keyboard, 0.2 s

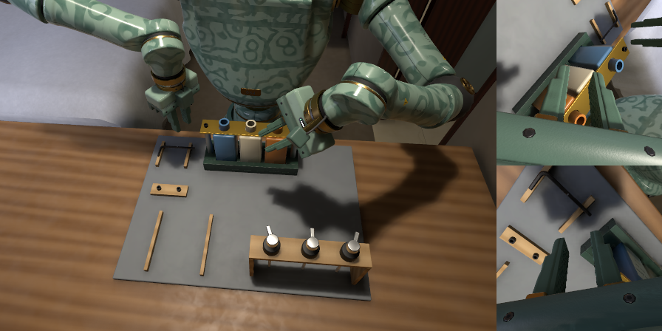R -168 563 525, -1 100 -2, 62 2 79, 25. L 34 479 399, -62 75 23, -40 -55 74, 22. Base. Camera 695, -1 82 58, 100 1 0

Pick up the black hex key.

R> a13 f34 w4 q20 L> a15 r9 s20 i15 q11 j4
